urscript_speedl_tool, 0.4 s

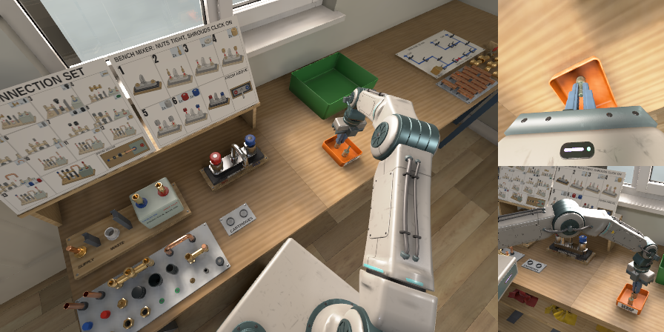R 386 753 600, 0 100 1, 99 0 16, 7. Base. Head 41 58. Camera 798, 0 85 53, 100 0 0

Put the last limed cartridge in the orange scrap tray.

speedl(in_tool([-0.002, -0.001, 0.010, 0.00, 0.00, 0.00]), a=5)
rq_move(255)
set_base([0.000, 0.000, 0.000])
set_head([0.00, 0.00])
